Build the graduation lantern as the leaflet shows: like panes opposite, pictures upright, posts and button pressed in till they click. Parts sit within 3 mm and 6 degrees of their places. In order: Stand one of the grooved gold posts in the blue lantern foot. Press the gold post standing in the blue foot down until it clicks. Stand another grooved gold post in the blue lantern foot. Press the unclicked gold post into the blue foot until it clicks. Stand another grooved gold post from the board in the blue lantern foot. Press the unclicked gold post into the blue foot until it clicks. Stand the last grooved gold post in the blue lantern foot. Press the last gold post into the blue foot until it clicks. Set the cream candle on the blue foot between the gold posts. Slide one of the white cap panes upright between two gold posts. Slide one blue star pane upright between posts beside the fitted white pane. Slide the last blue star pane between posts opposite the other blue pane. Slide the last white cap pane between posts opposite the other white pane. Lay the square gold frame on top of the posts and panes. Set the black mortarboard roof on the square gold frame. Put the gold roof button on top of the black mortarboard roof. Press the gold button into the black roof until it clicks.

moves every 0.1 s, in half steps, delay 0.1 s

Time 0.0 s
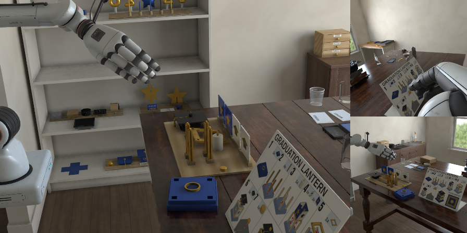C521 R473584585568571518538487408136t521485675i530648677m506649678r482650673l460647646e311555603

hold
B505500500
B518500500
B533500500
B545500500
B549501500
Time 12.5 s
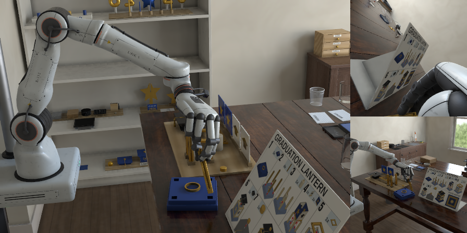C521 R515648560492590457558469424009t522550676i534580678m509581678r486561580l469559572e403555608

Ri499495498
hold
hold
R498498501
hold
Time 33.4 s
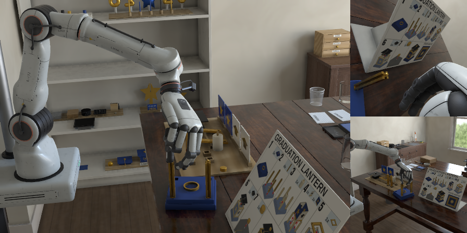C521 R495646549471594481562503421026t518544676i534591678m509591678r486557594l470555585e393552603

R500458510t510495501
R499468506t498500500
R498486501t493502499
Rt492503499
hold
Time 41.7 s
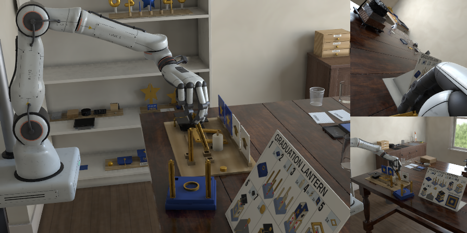C521 R512637599507594466566471431009t522552676i534582678m509582678r486560580l469560572e391552613

R515546452476512512500
R511548463482508507500
R502540478
R498530491i498492497r499501499
R497514500
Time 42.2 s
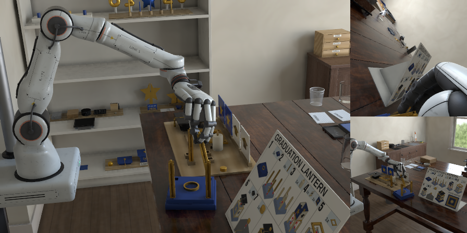C521 R514648588496588453562465430009t522552676i534582678m509582678r486560580l469560572e403555616

hold
hold
hold
R499502498499502498500
R502506499497504497500
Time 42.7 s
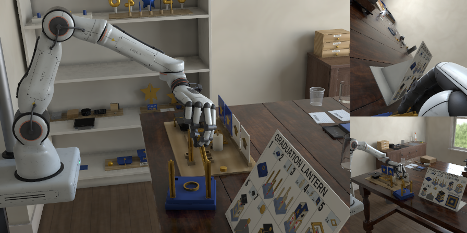C521 R514650589497588452562464430009t521551676i534581678m509582678r485561579l469560572e404556616

R502506499
R500506500
R497506500
R496504501
R494502502
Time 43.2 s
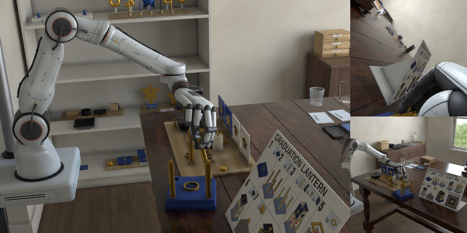C521 R515652589497588452561463429009t521551676i534581678m509582678r485561579l469560572e405557617

R493502503
R492502506
R494500505503500500500
R504496492510500510500
R514494479518500516500
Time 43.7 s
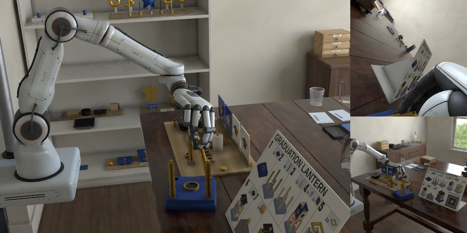C521 R514653590495589454562467429009t521551676i534581678m509582678r485561579l469560572e405556616

R521492472522500518500
R523494474522500518500
R523494474522500518500
R521496472521500517500
R515500480513500510500
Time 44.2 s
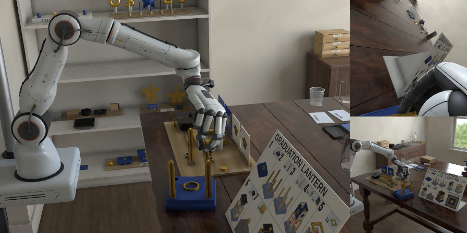C521 R519652583478594473565494424009t521551676i534581678m509582678r485561579l469560572e411559612

R505502491
hold
R497498500
hold
hold
hold
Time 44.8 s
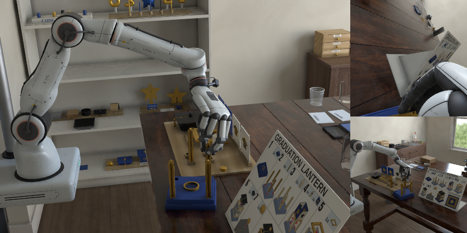C521 R520653582477594475565496424009t521551676i534581678m509582678r485561579l469560572e412560611

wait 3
R498502501
R498506501t501510497i499495498m500495497
Rt500503499i500498499m500498499
Rt500499500i500501500m500501500
Rt500499500i500501500m500501500
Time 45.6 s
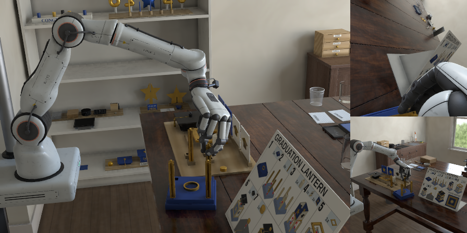C521 R520654583477594475565496424010t521550676i534582678m509582677r485561579l469560572e413560611

Rt500498500i500502500m500502500
Rt500498500i500502500m500502500
Rt500494500i500507500m500507500r500499502l500499502
Rt500494500i500507500m500507500r501496504
Rr500498509l501497507
Rr500499506l502496506
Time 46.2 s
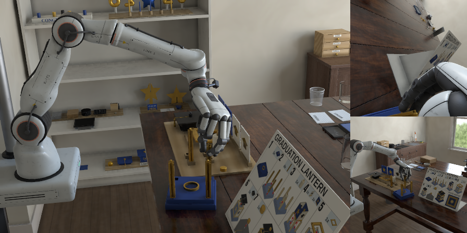C521 R520654583477594475565496424025t521543676i534589678m509590678r486558582l468559574e413560611

Rr500500504l501498507
R497490500r500500503l500501504
R497476500r500500503l500501504
R499454498r500500503
R500440497r500500503
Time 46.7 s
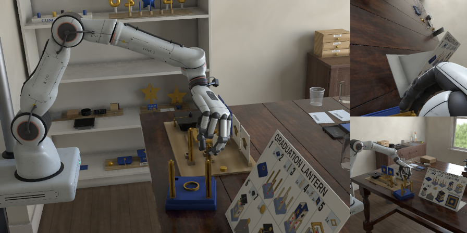C521 R520650583477594475565496424027t521542676i534591678m509591678r486558590l469557583e411559611

R510450484r500500503l501499501
R520472471l501499501
R522494470
R514504476
R506512488
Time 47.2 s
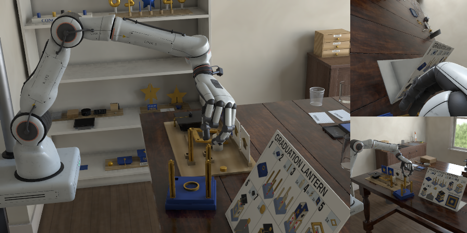C521 R525642577476594475565496424027t521542676i534591678m509591678r486557593l470555585e414560610

R499518496
R497522497
R496520495t501499501
R495526494t503497501
R495528494t506495502
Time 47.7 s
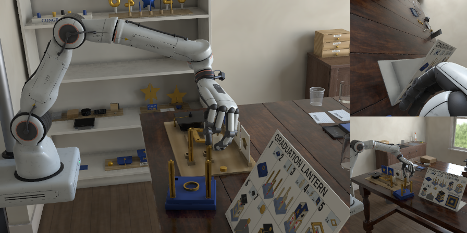C521 R525645576477594475565496424026t517544675i534591678m509591678r486557593l470555585e415561609

R495530494t507497502
R496520498t510495503
R496512501t512495503
R497502503t513494502
R497480505t514494502
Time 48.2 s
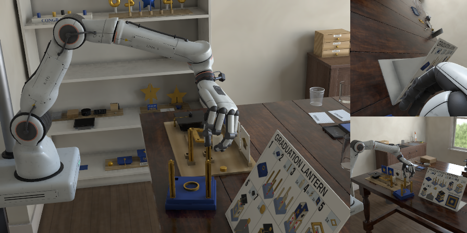C521 R525645575476594476565497424025t516545676i534591678m509591678r486557593l470555585e415561609

R499460508t513494502
R500456510t510495501
R498468504t498501499
R497484500t493503499
Rt492503499
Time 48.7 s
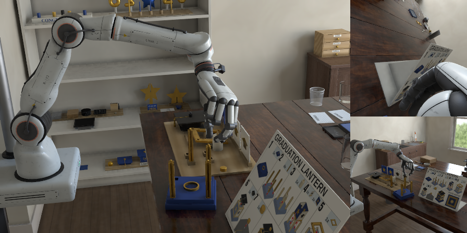C521 R525638577477594475565496424030t528539677i534591678m509591678r486557593l470555585e413560610

hold
hold
R492498509500498497500
R486498521502496493500
R479498535504494486500
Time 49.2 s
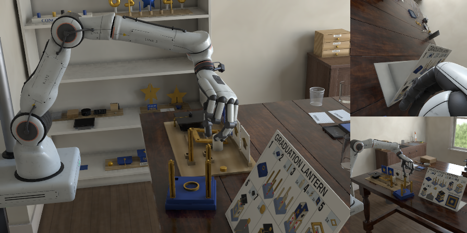C521 R524638578478594475566495425028t522541677i534591678m509591678r486557593l470555585e410558610

R471498544508490478500t500497500i500503500m500503500
R466498550509488472500
R464500557511486473500
R461502573509484482500
R456502586503484495500
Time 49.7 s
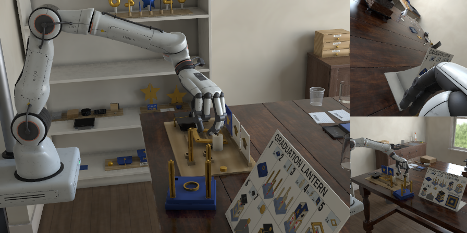C521 R518638592501598481572486432034t521539677i534593678m509594678r486557593l470555585e390551610

R459502592499484506500
R465504587495486517500
R474504573492492525500
R481506559488496530500
R483512552488498530500
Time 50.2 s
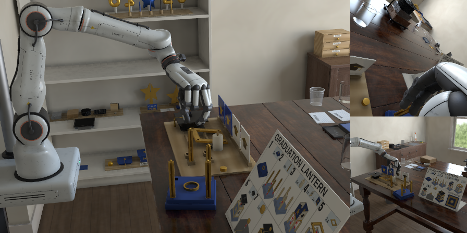C521 R508639615493597476580491441034t521538677i534593678m509594678r486557593l470555585e391552614

R484518547489500524500
R489522527494500515500
R495522509498500507500
R496514498
R497504497
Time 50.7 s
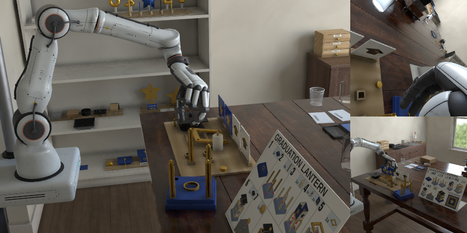C521 R505644623479593469581498442034t521538677i534594678m509594678r486557593l470555585e398554619

hold
hold
R499510498
R499526498
R499540498
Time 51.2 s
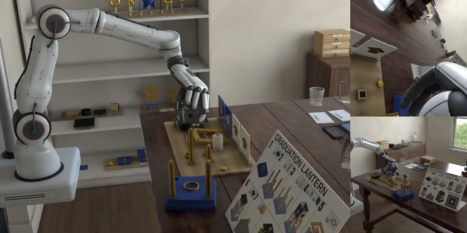C521 R505646623479593469581499442034t521538677i534594678m509594678r486557593l470555585e399555619

R499546498t500503500i500498500m500498500
R499542498t500504499i499500500m500499500
R499530498t500509498i499497499m500497499r500500498l500500498
R499514498t500501500i499500500m500499500r500500501l501500500
Rt500504499i500498500m500497499r500500499l500500499
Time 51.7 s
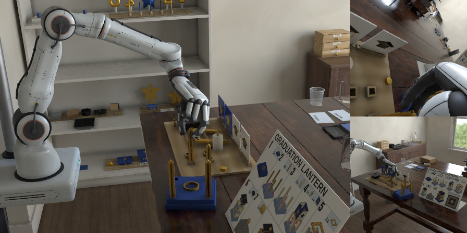C521 R505657623479593469581499442026t522544675i533592677m509592677r486557592l470555584e402556621

Rt501508498i500496499m500496498r500500496l501501496
Rt500499501i501500501m500499501r500500501l500500501
Rt499499502i500498501m500498502
Rt499498502i500498501m500498502
Rt500503500i500495500m500495500
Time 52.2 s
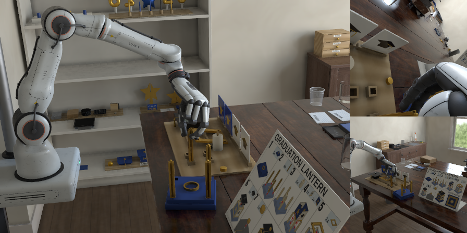C521 R505657623479593469581499442023t521545677i534590678m509589678r486557593l470555585e402556621

Rt500505500i500494500m500494500
Rt500505500i500495500m500494500
Ri500494500m500494500
Rt500500499i500499500m500499500
Rt500506498i499497499m500497498r500500499l500500499
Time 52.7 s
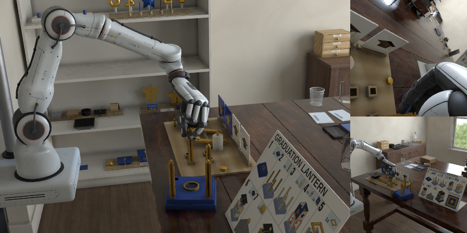C521 R505657623479593469581499442012t521549677i534583679m509582679r486557594l470555585e402556621

Rt501512496i499496498m500495497r500500496l501500496
Rt501516495i499493497m499493496
R499486498r500500496l501501496
R499474498t501514496r500500496l501501496
R499468498r500500496
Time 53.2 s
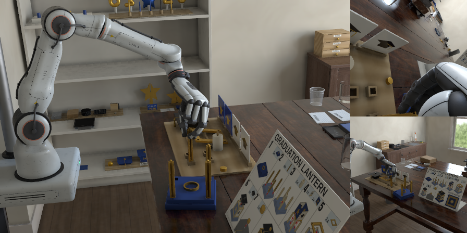C521 R506655623479593469581499442009t521551676i534582678m508581677r486557589l470556580e401555620

R499470498r500501496l501501497
R499480498r500501496l500501497
R496492498
Rr499501496l500501497
hold
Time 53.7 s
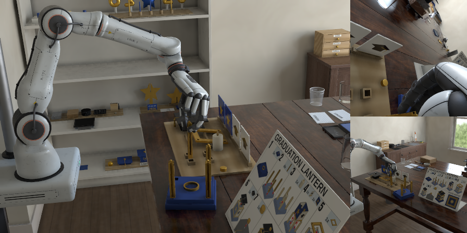C521 R505651623479593469581499442009t521551676i534582678m508581677r486558583l470558576e400555620

R497498497r499501497l500501497
R494496489500500497500
R488494479502500493500r500502498l500501499
R479490468505502483500
R472488459508502475500
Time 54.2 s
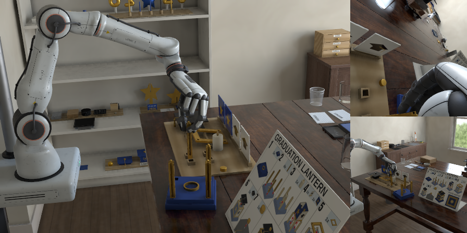C521 R504650620483594470581496442009t522551676i534582678m508581677r486560580l469559572e394553617

R464486449509504470500
R460484440505508471500
R455482428497514477500
R453482420489520483500
R459484430479520496500
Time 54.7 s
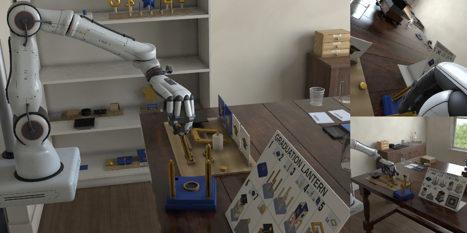C521 R495646604505596473573478435009t521552676i534582678m508581677r486560579l469559572e374549608

R470490447473520508500
R479504458475516510500
R481514464479512509500
R487520477487508506500
R497522493
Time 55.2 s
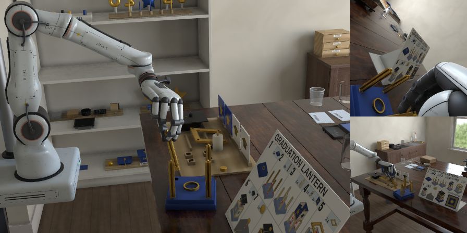C521 R487646591496589455564468430009t521552676i534582678m508581677r486560579l469559572e379550610

R500516500
hold
hold
hold
R500502500500498500500
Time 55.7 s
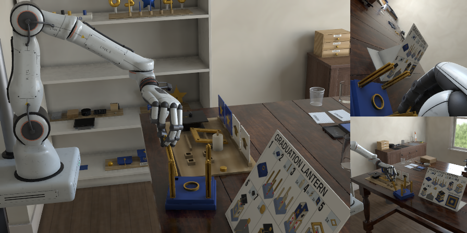C521 R487649590495589454564468430009t521552676i534582678m508581677r486560579l469559572e381550610

R498508501500496500500
R498510501
R500508500
R499506498
R497504500
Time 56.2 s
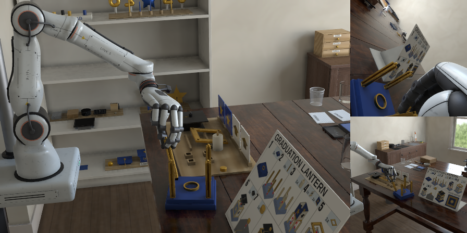C521 R487652591496589454565468432009t521552676i534582678m508581677r486560579l469559572e381550611

R494502502
R494502505
R492502506
hold
R505498493509500508500
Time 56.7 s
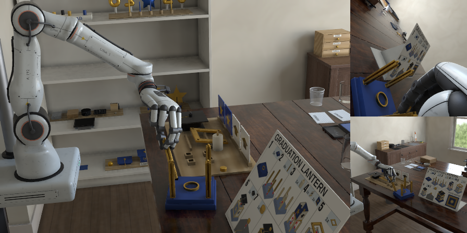C521 R486652592496589454565467432009t521551676i534582678m508581677r486560579l469559572e381550611

R517494479520500515500
R521492472522500518500
R523494474522500518500
R524498473522500518500
R524500473521500517500
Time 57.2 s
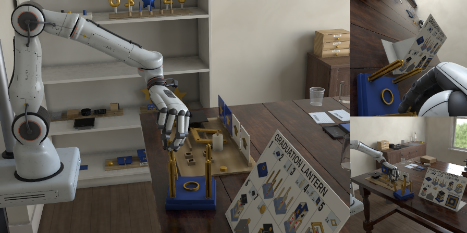C521 R491652586480594472568493427009t522551676i534582678m508581677r486560579l469559572e384550609

R515500480513500510500t500513496i498493498m500494498r500501500
R507500489
R500500497
hold
hold
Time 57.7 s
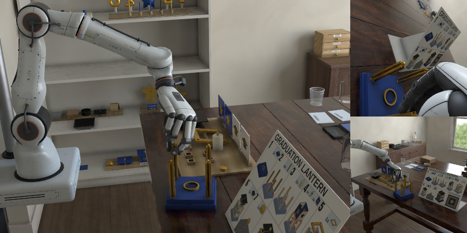C521 R493653584476594478569500427009t521551676i533582678m509582678r486561580l469559572e387551609

hold
R497502500
R499506498t500510497i499494498m500495498
R499506498t500503499i500498499m500498499
Rt500499500i500501500m500501500
Rt500499500i500502500
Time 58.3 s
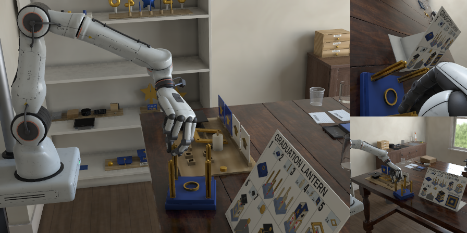C521 R493654584476594477569500427010t521551676i534582678m509582678r486561580l469559572e388551609

Rt500499500i500502500m500502500
Rt500498500i500502500m500503500
Rt500494500i500506500m500507500r500499502l500499502
Rt500493500i500507500m500508500r500498506l500500504
Ri500505500m500505500r500498505l501497507
Rr500498509l501499504
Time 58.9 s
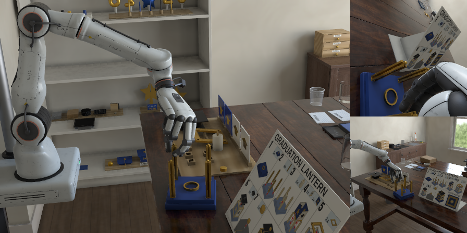C521 R493654584476594477569500427026t521544676i534590678m509591678r486559583l469559575e388551609

R497496500l501498506
R498488501r500499507l501499505
R500476500r500500503l501498504
R499456498r500500502l500500502
R499444496l500500501
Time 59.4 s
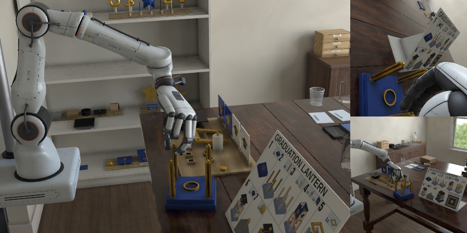C521 R493650584476594477569500427028t521542676i534591678m509591678r486557593l470556583e386550609

R513454484l500500501
R524474473
R523494471
R517504479r500500501
R507512489
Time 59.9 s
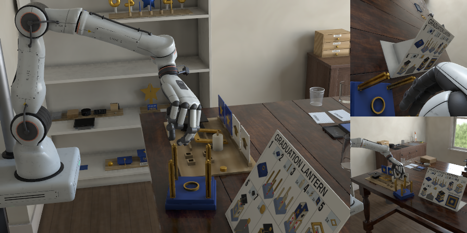C521 R497642579476594478568501427028t521542676i534591678m509591678r486557593l469556584e388551608

R501518494499498498500
R497520497
R496520495
R496526495t504498501
R496530495
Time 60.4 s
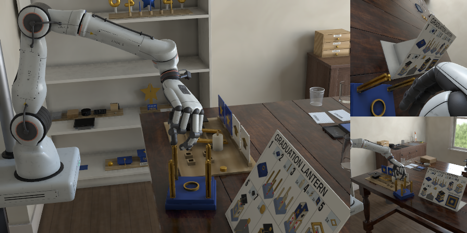C521 R498645578476594477569500428025t515545675i534591678m509591678r486557594l469556584e389551608

R495528497t509494503
R492526496t511494503
R493514498t513494503
R498492507t513491503
R499470511t513490503
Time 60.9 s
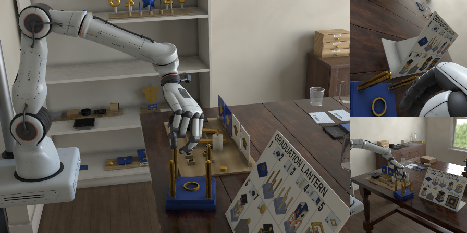C521 R498647576476594477569501428024t517546676i534591678m509591678r486557594l469556584e389551608

R500452513t511492502
R499454508t508493501
R500470503t499500500
R499486498t493504499
Rt492505499
